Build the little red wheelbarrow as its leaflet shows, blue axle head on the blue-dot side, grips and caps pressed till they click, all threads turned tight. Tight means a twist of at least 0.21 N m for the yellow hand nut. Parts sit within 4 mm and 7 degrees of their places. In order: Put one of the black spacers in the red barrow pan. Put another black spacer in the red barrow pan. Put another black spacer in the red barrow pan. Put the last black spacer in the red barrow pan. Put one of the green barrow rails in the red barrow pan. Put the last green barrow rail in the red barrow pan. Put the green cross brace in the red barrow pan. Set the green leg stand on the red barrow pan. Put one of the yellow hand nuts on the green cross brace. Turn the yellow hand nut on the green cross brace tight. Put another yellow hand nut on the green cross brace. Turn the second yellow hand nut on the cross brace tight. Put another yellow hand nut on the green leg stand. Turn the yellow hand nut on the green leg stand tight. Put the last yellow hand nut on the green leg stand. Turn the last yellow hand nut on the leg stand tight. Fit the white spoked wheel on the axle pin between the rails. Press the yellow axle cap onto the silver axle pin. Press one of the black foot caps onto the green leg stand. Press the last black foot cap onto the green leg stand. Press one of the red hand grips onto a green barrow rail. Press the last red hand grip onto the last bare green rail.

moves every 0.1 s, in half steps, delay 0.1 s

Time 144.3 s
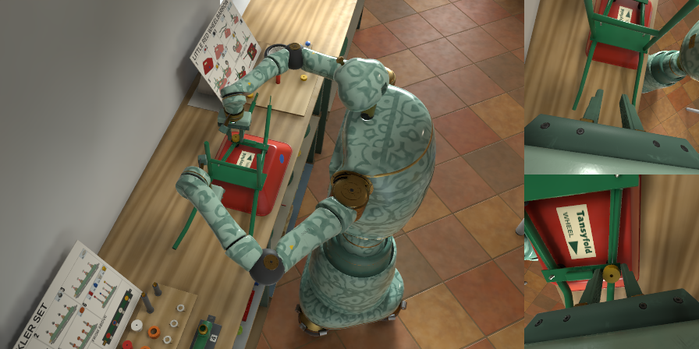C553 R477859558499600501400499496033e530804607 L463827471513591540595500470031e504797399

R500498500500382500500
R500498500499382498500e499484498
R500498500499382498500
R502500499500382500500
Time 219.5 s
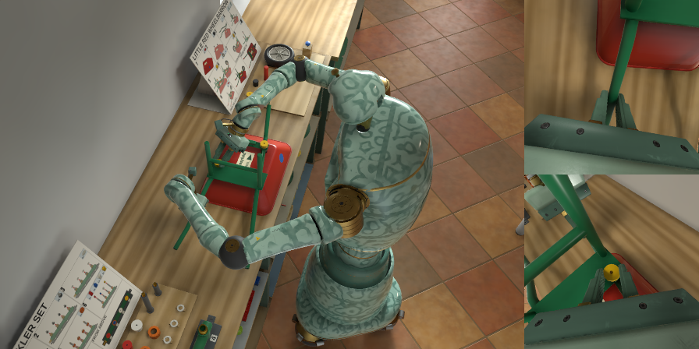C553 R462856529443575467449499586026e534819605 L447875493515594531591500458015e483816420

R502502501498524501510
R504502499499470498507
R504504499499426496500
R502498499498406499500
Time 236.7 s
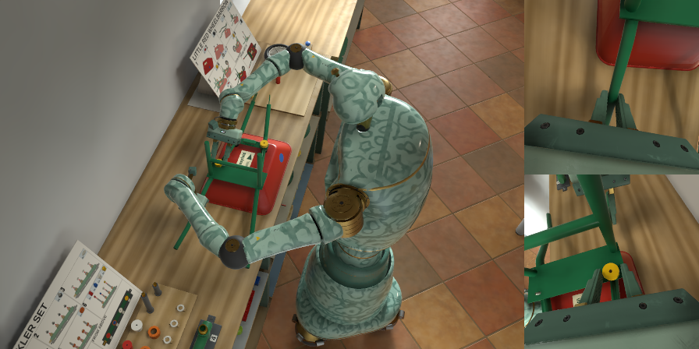C553 R462857529486576437402500522033e530805603 L447875493515594531591500458015e483816419

R503498497498420501500
R503500497501422502500
R504500499501426502500
R502498499501452502500
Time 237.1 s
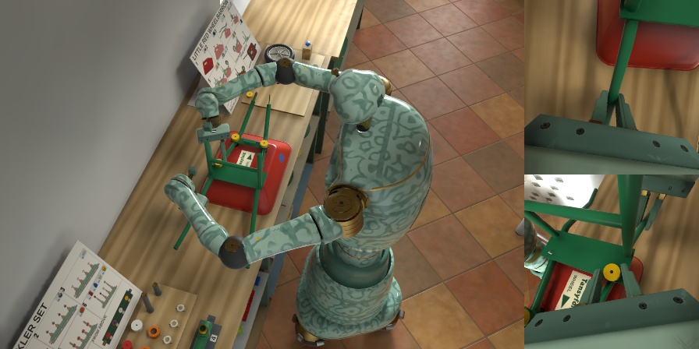C553 R463857529522576439406500465033e520805583 L447875493514594531591500458015e483816419

R501498498501484502467
R501502502504524499500
R501502502504556499500
R501502502502572501500
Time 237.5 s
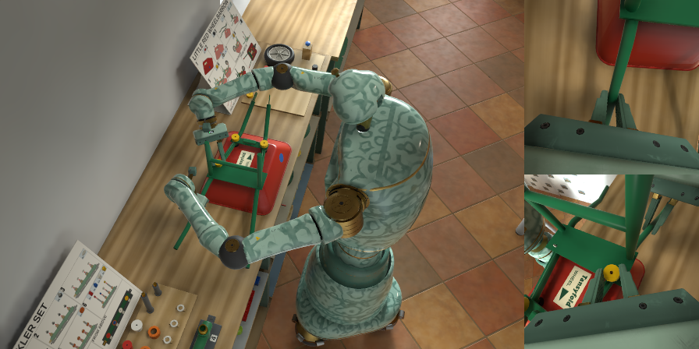C553 R462856529515576437403500477026e522806588 L447875493514594531591500458015e483816420

R501502502502578499500e554490599
R501502502502580499500
R501502504500580500500
R501502504500570500500
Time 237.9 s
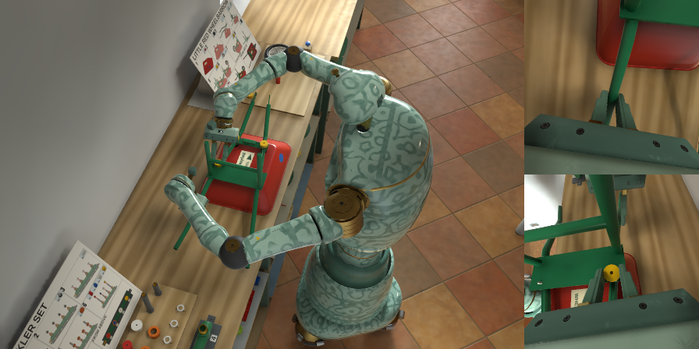C553 R462856528476576439406499535026e532802605 L447875493514594531591500458015e483816419

R501502504500562500500
R504504505502560499500e504450499
R506504505501560498500e501472498
R506504505501562498500
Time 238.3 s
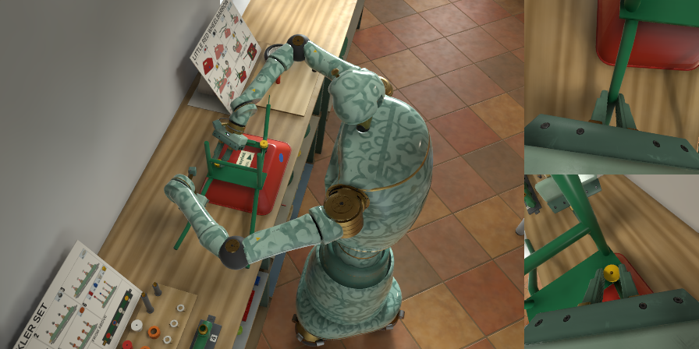C553 R461856528451575455431499573026e533794606 L447875493514594531591500458015e483816419

R506504505501566498500
R505502503499562498500
R505502503500540500500
R504502501499510498510
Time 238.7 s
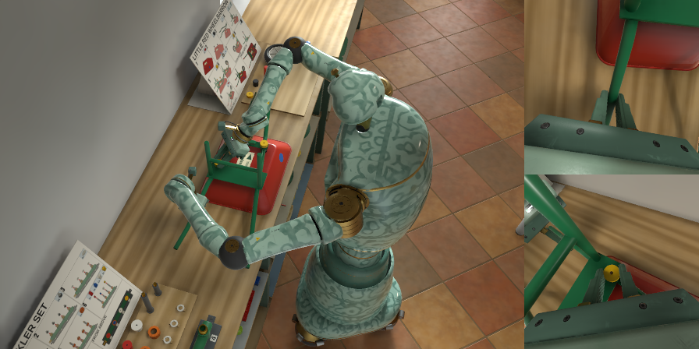C553 R461856529437574478466499594026e530794601 L447875493515594531591500458015e483816419

R506504500499472498507
R508504500499442498500
R504498499500430500500
R501496498498432501500
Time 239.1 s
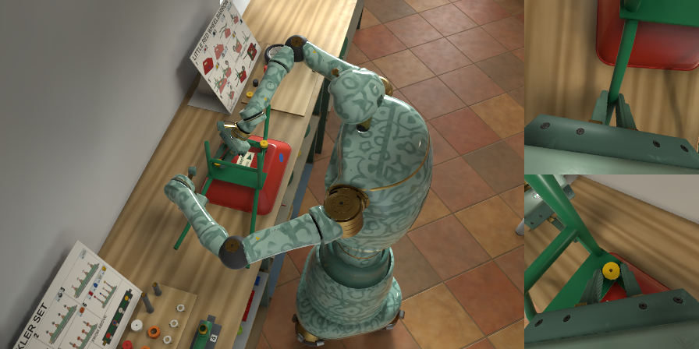C553 R462857529448576460438499578033e533793605 L447875493515594531591500458015e483816419

R499496498498438501500
R501496498498440501500
R501496498498438501500
R503498497498430501500
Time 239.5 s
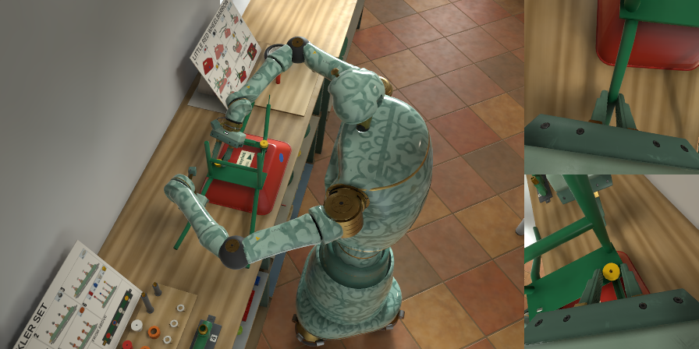C553 R462857529471576442410499544033e533799606 L447875493515594531591500458015e483816419

R503500497501420502500
R503500497499416502500
R503498497498420501500
R504500499500422500500
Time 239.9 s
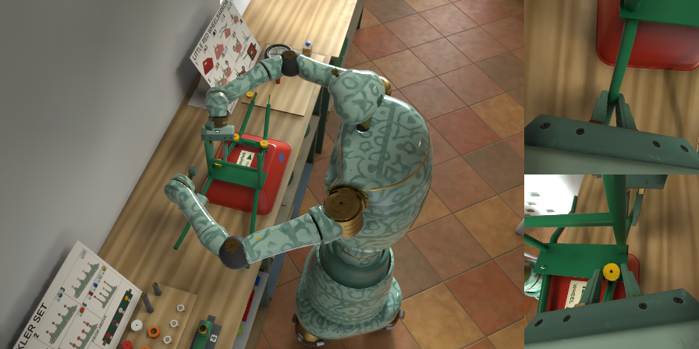C553 R462857529509576435401500486033e524805592 L447875493514594531591500458015e483816419

R504498499501436502500
R503496497501464502500
R502500499502498501467
R501504502504538501500
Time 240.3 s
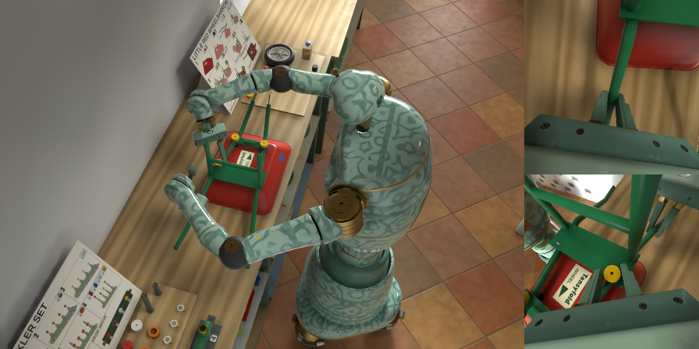C553 R463857529525576440408499460028e518805580 L447875493514594531591500458015e483816420

R499502502502564499500
R499502504502574499500
R499502504502578499500
R499502504502580499500
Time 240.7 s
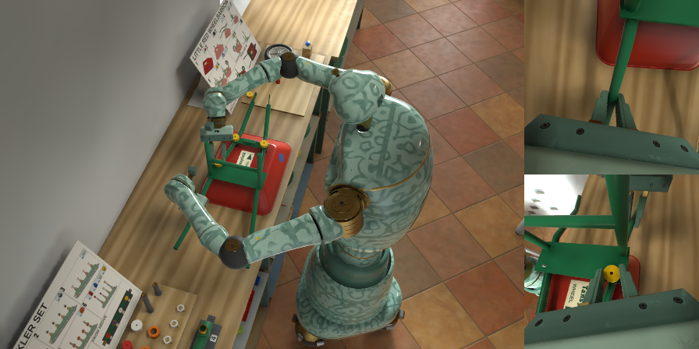C553 R462857528492576435401499512026e528805600 L447875493514594531591500458015e483816419

R502502506502576499500e534458546
R502502506502566499500
R504502505502560499500
R506502505502556499500e504458499
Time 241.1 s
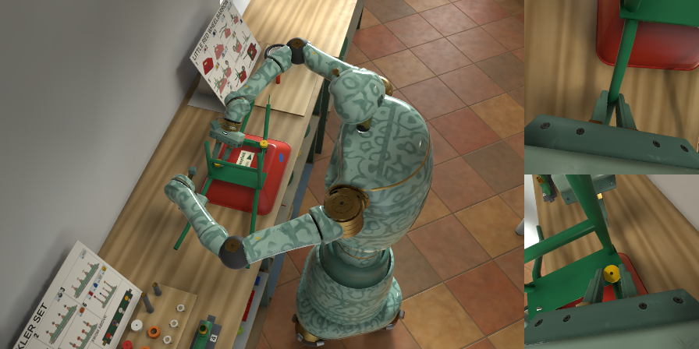C553 R461856528460575447419499559026e533794606 L447875493514594531591500458015e483816420

R506504505502558499500
R506504505501564498500
R506502505499566498500
R507502504499556498500
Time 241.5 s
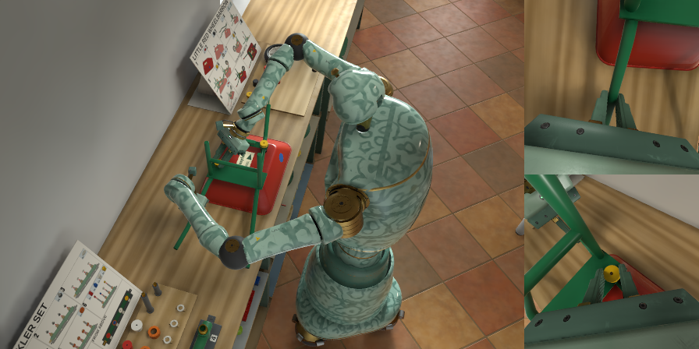C553 R461856529440575470454499589026e531792603 L447875493515594531591500458015e483816419

R507502502499532498500
hold
hold
R507502502499472498510
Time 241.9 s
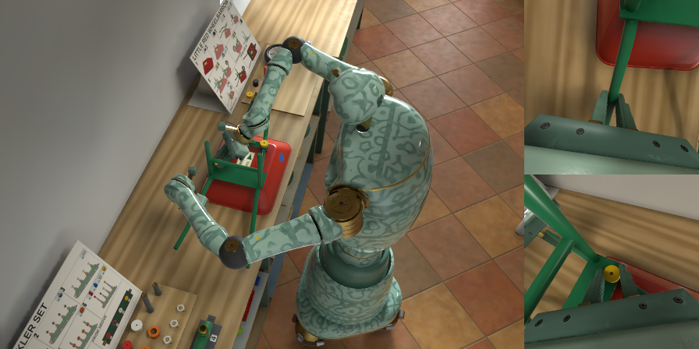C553 R461856529437574478467499594026e529792600 L447875493515594531591500458015e483816420

R508504500501444498507
R506502500499432498500
R502498499500434500500
R499496498498440501500
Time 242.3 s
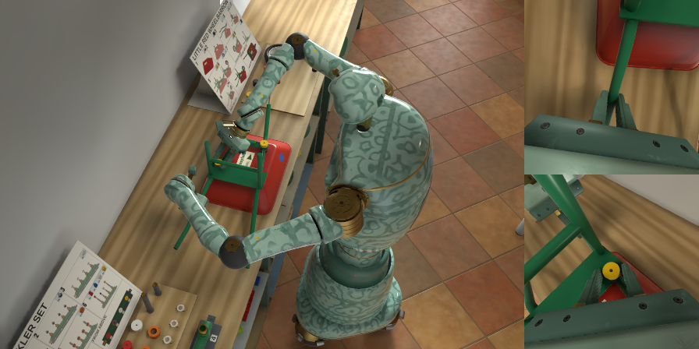C553 R462857529453576455430499571036e533791605 L447875493515594531591500458015e483816420

R499496498498444501500
R501498498498444501500
R503498497500436500500e486558487
R503498497501426502500e474562468
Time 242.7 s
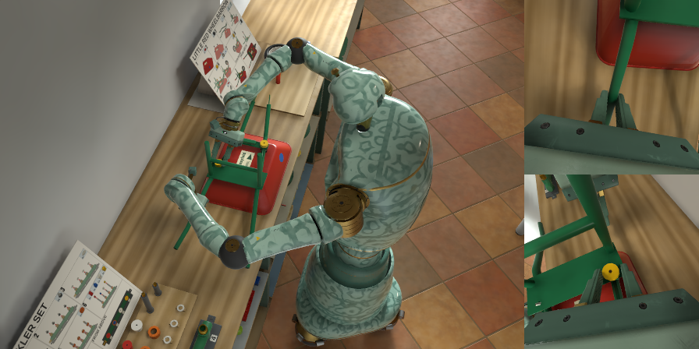C553 R462857529476576440407499536033e532801605 L447875493515594531591500458015e483816419

R503500497498420501500
R505500496498420501500
R505500496500422500500
R504500499501424502500
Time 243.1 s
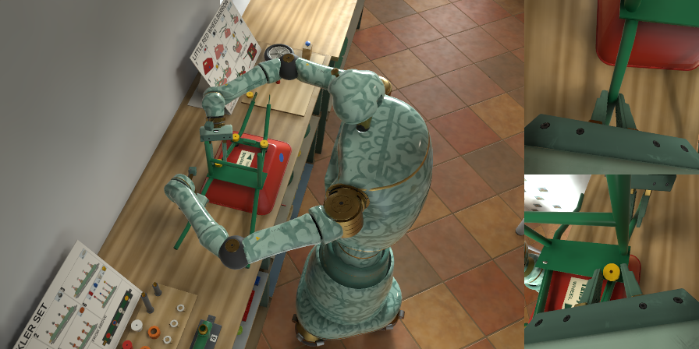C553 R463857529513576436402500480033e522806590 L447875493514594531591500458015e483816419

R502498499501448502500
R501498498502482501467
R501502502504520501500
R501502502502554499500
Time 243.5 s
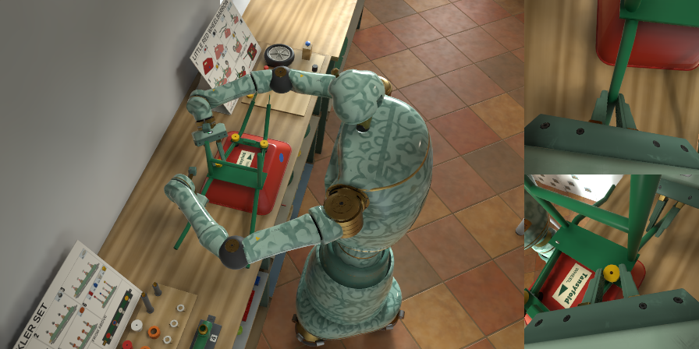C553 R463857529523576439407499464027e519805582 L447875493515594531591500458015e483816420

R501502502502572499500
R499502502502578499500
R499502504502580499500
R501502504502578499500
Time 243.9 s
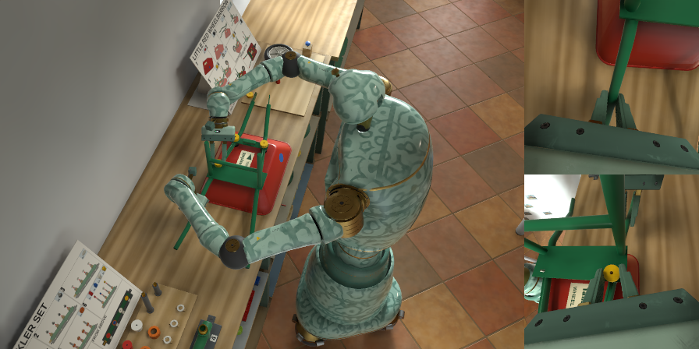C553 R462857528487576436402499519026e530806602 L447875493514594531591500458015e483816419

R501502504502574499500
R504502505500566500500e516466520
R504502505500564500500
R504504505502566499500e499476498
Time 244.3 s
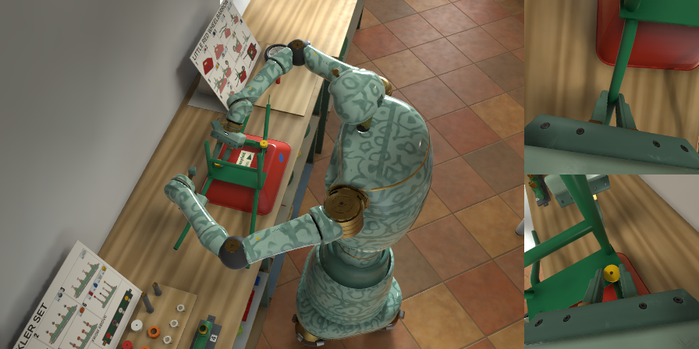C553 R461856528456575450424499565026e534799607 L447875493514594531591500458015e483816419

R506504505501570498500
R506504505501574498500
R505502503499558498500
R505502503500528500500
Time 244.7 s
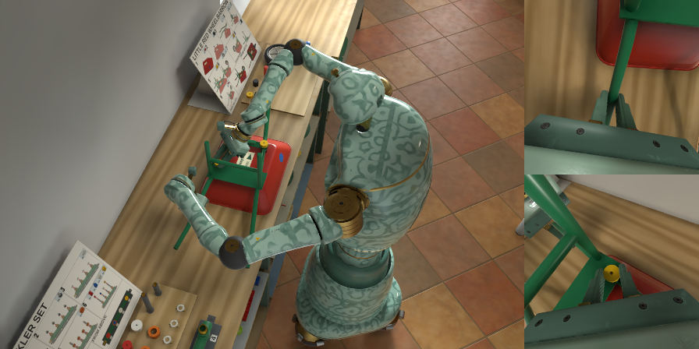C553 R461856529438575477464499593026e530798603 L447875493515594531591500458015e483816419

R506502500499490498510
R506504500499454498507
R506502500500432500500
R504498499500428500500
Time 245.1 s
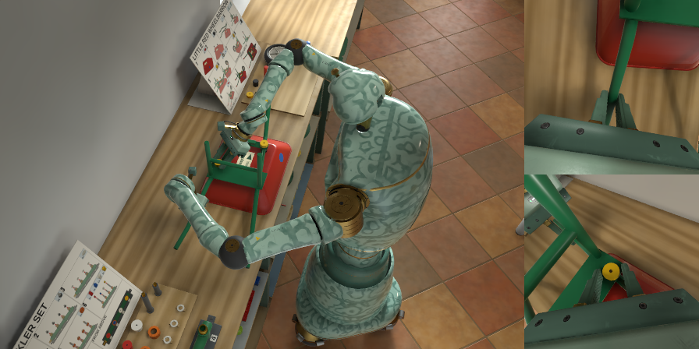C553 R462857529446576462442499581033e533798606 L447875493515594531591500458015e483816419

R501496498498432501500
R499496498498436501500
R499498498498436501500
R501498496498428501500
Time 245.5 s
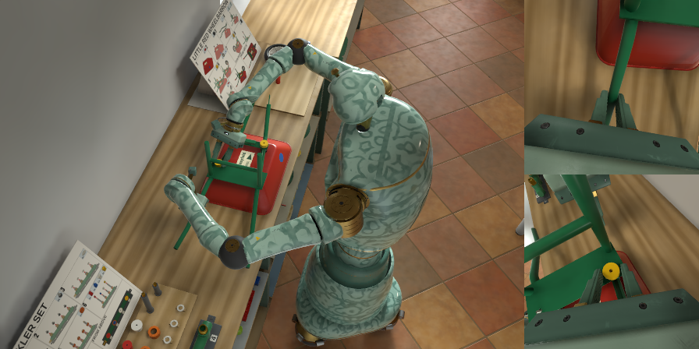C553 R462857529470576442411499545033e533802606 L447875493515594531591500458015e483816419

R503498495498420501500
R505498496499420502500e459524439
R506498498501420502500
R504500499500422500500
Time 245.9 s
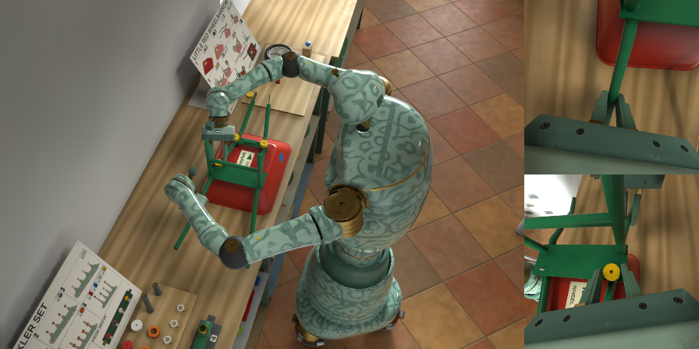C553 R463857529507576435401500489033e525807594 L447875493514594531591500458015e483816419

R501498498500430500500
R501498498501460502500
R502500499502492501467
R501502504504530501500
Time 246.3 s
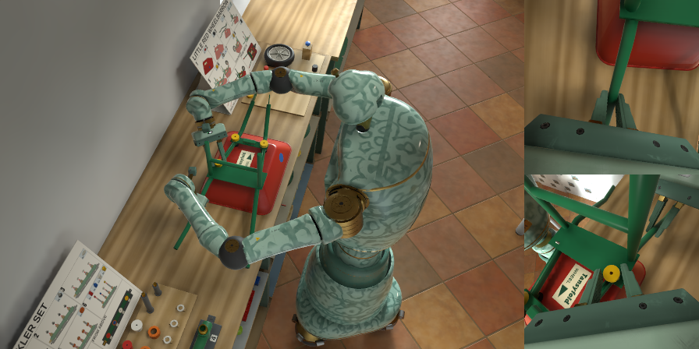C553 R463857529526576440409500459032e518806579 L447875493515594531591500458015e483816420

R501502502502560501500
R501502502502574499500
R501502502502578499500
R501502504502580499500
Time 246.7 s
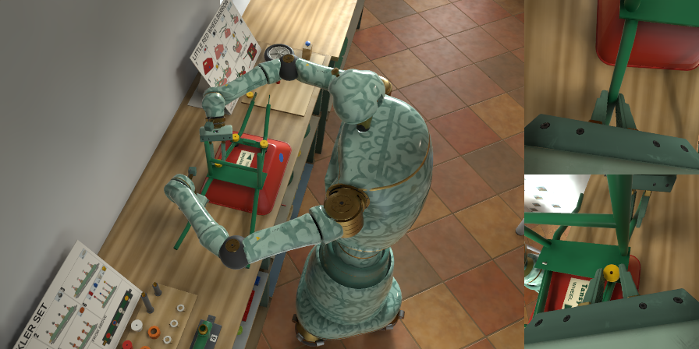C553 R462857528494576435400499508026e528807599 L447875493514594531591500458015e483816419

R501502504500580500500
R501502504500574500500
R503502503500568500500e516468520
R504502505502566499500
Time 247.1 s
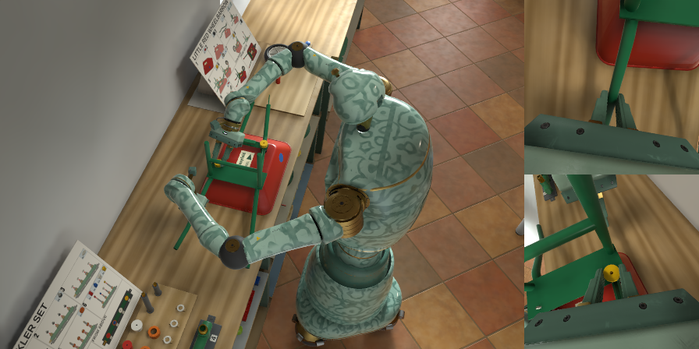C553 R461856528460575448420499560026e534801607 L447875493514594531591500458015e483816419

R506502505501568498500
R506502505501570498500
R506502505499570498500
R505500503500548500500
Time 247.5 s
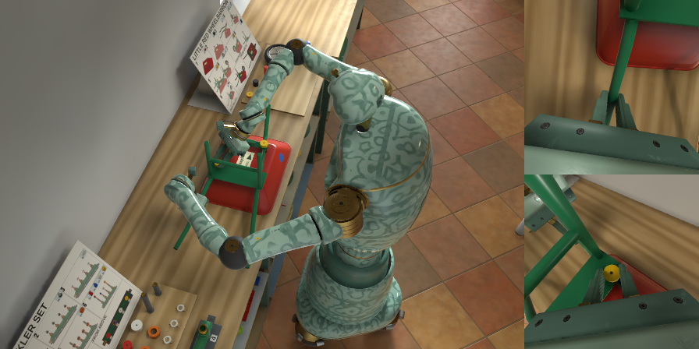C553 R461856529439575474459499591026e531798604 L447875493515594531591500458015e483816419

R504500501500514500510
R506502500499474498507
R506502500499440498500
R504500499500426500500
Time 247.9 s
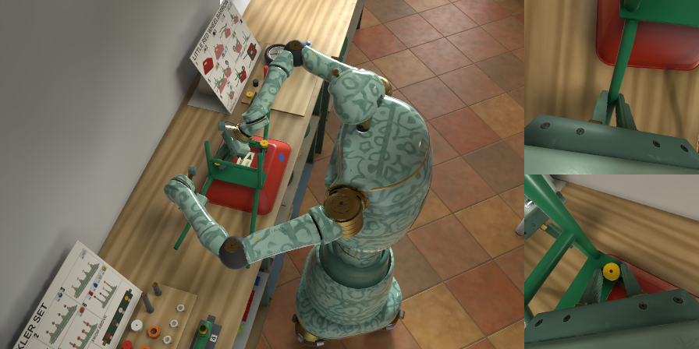C553 R462857529444576466448499585033e533799606 L447875493515594531591500458015e483816419

R499496498498428501500
R499496498498432501500
R499496498498432501500
R501496498499430502500
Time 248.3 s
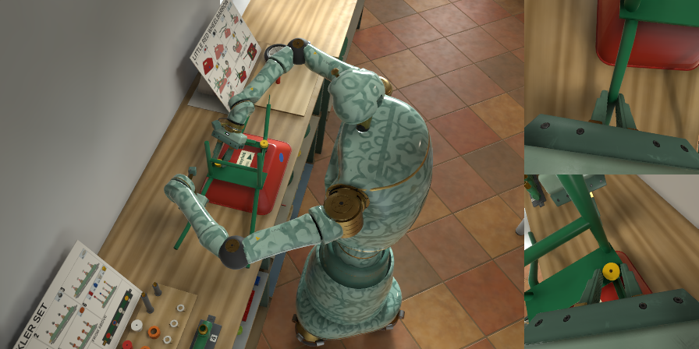C553 R462857529468576444413499549033e533801607 L447875493515594531591500458015e483816419

R503498497499424502500
R503498497500420500500
R503498497500420500500
R503500497498422501500
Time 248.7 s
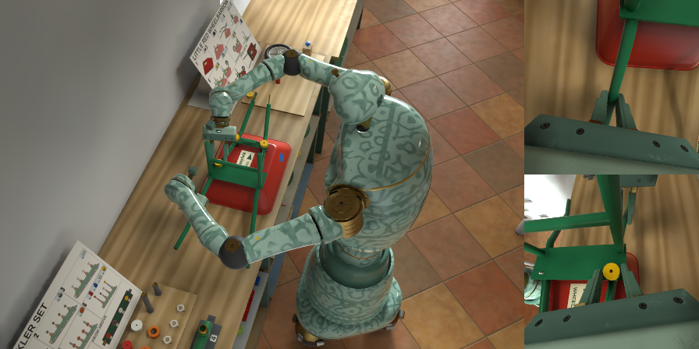C553 R462857529503576435400500495033e525806596 L447875493515594531591500458015e483816419

R504502499500424500500
R501498498501446502500
R501498498501476502467
R502502501502516501500
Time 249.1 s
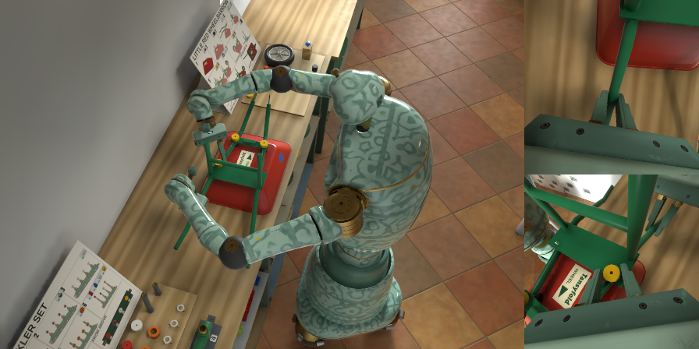C553 R463857529527575440409499458027e518806578 L447875493515594531591500458015e483816420

R501504502504552501500
R501502502502570499500
R501502502502576499500e552492597
R501502502502580499500
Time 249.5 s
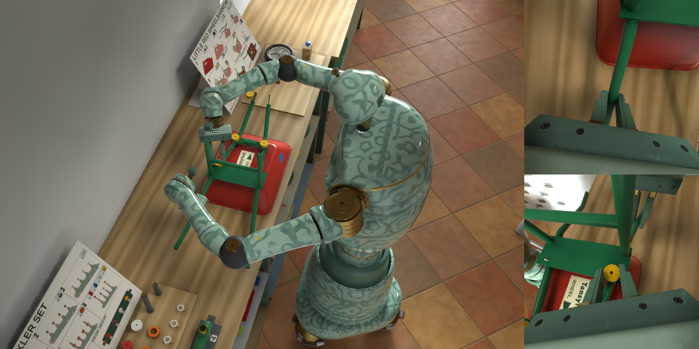C553 R462857528498576435400499502026e527805598 L447875493514594531591500458015e483816419

R501502504502580499500
R501502504502572499500
R501502504500564500500
R503504503500558500500
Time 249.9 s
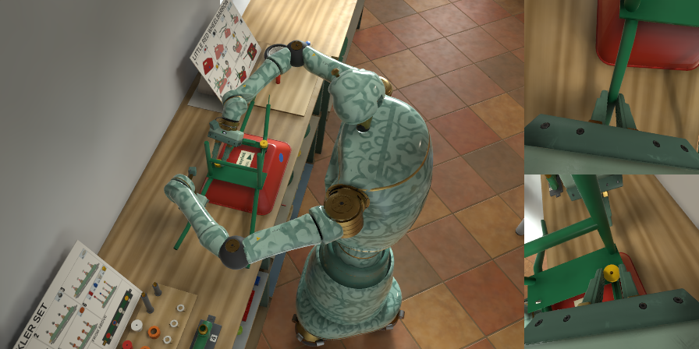C553 R461856528464575445415499553026e533798606 L447875493514594531591500458015e483816419

R506504505501558498500e501462496
R506504505501560498500
R506504505501564498500
R506504505499568498500
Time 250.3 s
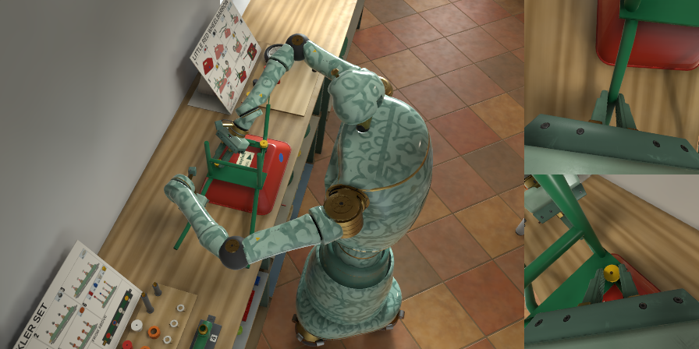C553 R461856529443575466447499585026e532793604 L447875493514594531591500458015e483816419

R505502503500548500500
R507502502499520498500
R506502500499504498500
hold
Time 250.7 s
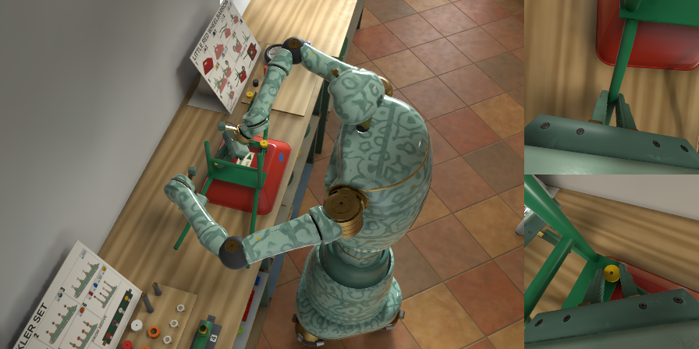C553 R461856529437574478467499594026e529793601 L447875493515594531591500458015e483816419

R507502502499500498510
R506504500499480498507
R506502498499450498500
R504500499499434498500
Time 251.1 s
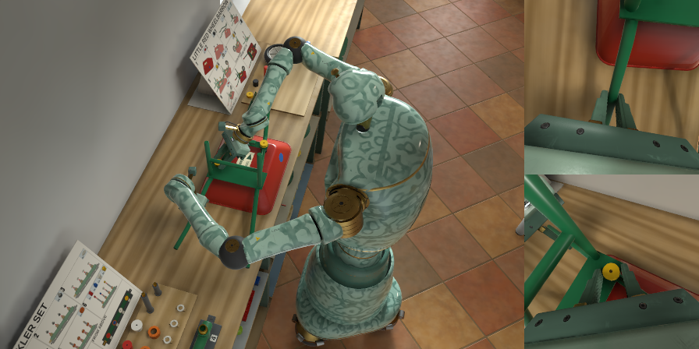C553 R462857529442575469452499587033e531793604 L447875493515594531591500458015e483816419

R502498499498432501500
R501496498498438501500
R501496498499442502500
R501496496499442502500
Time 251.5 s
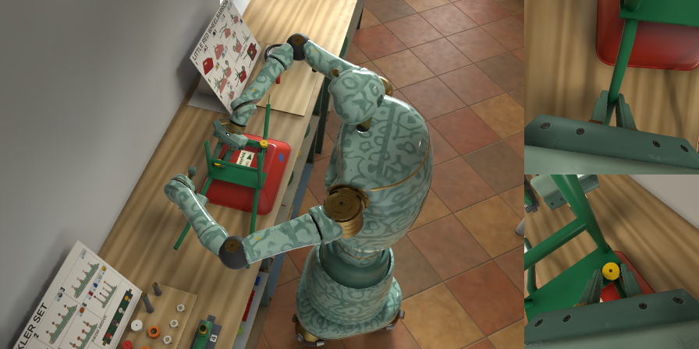C553 R462857529462576447418499557033e533795606 L447875493514594531591500458015e483816419

R501498498498436501500
R503498497500426500500e474554468
R503498497500420500500e463548446
R505500496498420501500
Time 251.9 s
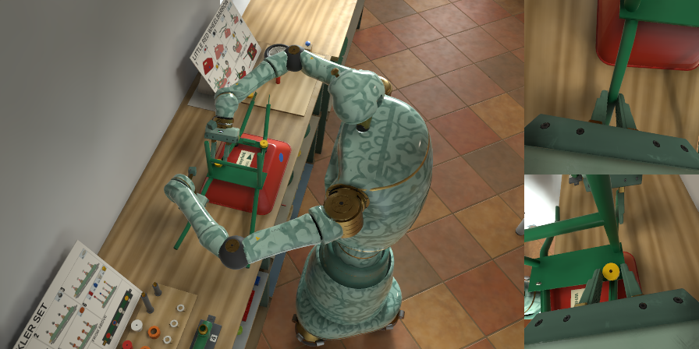C553 R462857529494576436400500509033e528806600 L447875493514594531591500458015e483816419

R505500496498424501500
R502500499501426502500
R502498499501446502500
R501498498502476501467
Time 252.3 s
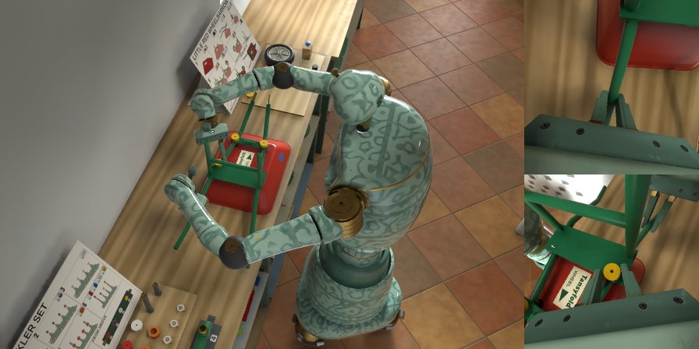C553 R463857529526575439408499460033e518806580 L447875493514594531591500458015e483816419

R500500500504512501500
R500502500502546501500
R501502502502566499500
R501500502502574499500
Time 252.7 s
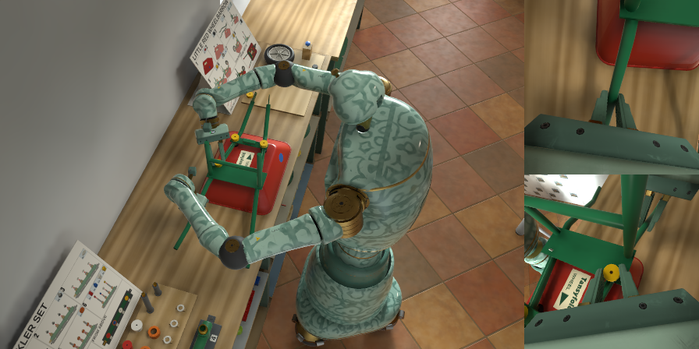C553 R462857529509576436401499485026e523807592 L447875493514594531591500458015e483816419

R501500502502578499500
R501502504500580500500
R501500504500576500500
R501502504502570499500
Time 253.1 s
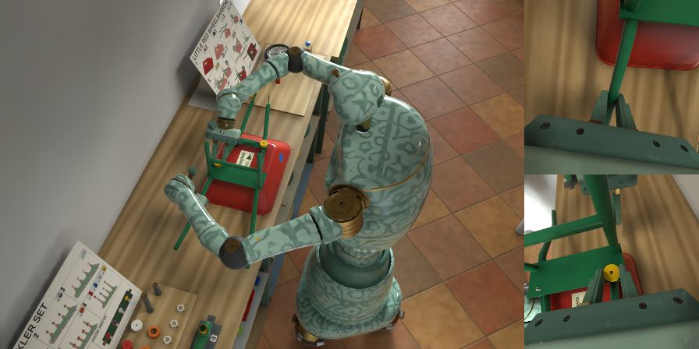C553 R462857529472575441409499542026e533805606 L447875493514594531591500458015e483816419

R503502503502568499500e510466512
R503502503500568500500
R505502503500568500500
R505502503499572498500
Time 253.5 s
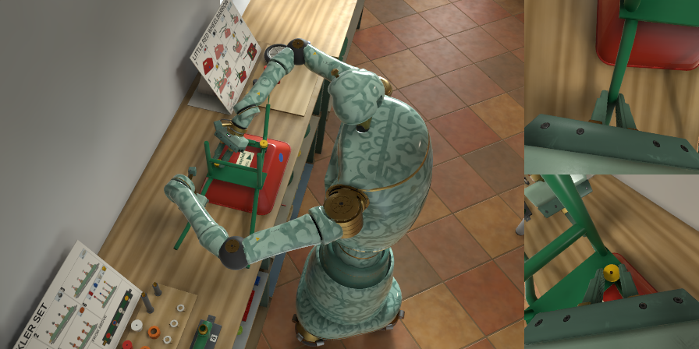C553 R461856529446575462441499581026e533799606 L447875493514594531591500458015e483816419

R505500503499562498500
R505500503500536500500
R504500501499500498510
R506502500499460498507
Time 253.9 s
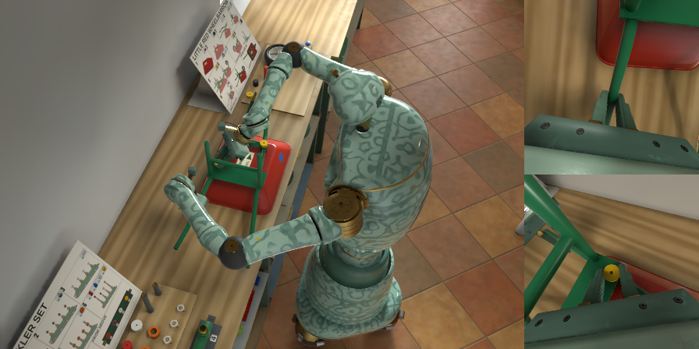C553 R461857529438575477464499593034e530799603 L447875493515594531591500458015e483816419

R506502500499432498500
R503498497500424500500
R501496498499430502500
R499496498498434501500
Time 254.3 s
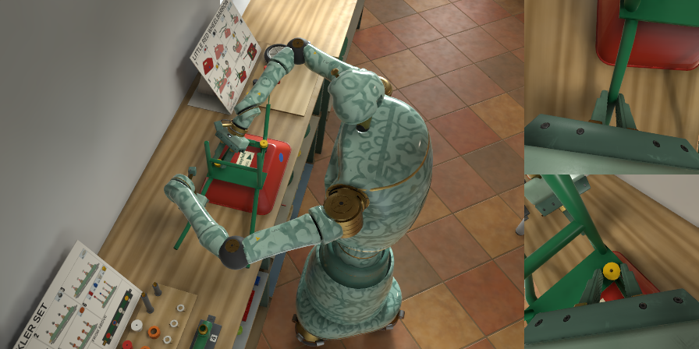C553 R462857529457576451424499565033e534799607 L447875493514594531591500458015e483816419

R501496498498432501500
R503498497498428501500
R503500497498422501500
R503498497498420501500
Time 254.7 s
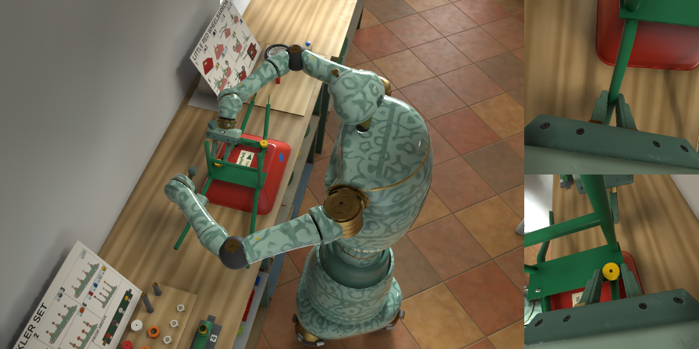C553 R462857529488576436402500518033e530806602 L447875493514594531591500458015e483816419

R503498497499422502500
R504500499501424502500
R504500499501430502500
R501498498501456502500
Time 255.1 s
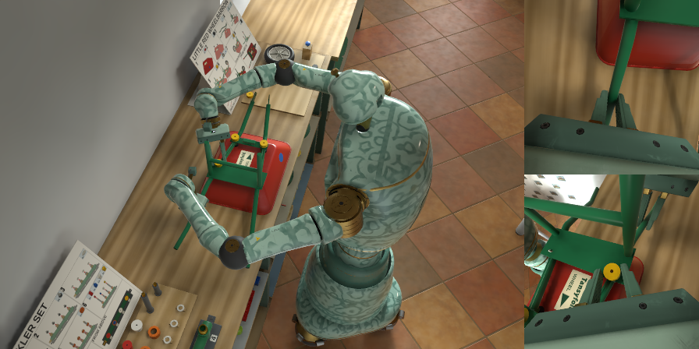C553 R463857529523576439407499464033e519806582 L447875493514594531591500458015e483816419

R502498499502488501467
R501502504504526499500
R501502502502556499500
R501502502502572501500e549498609
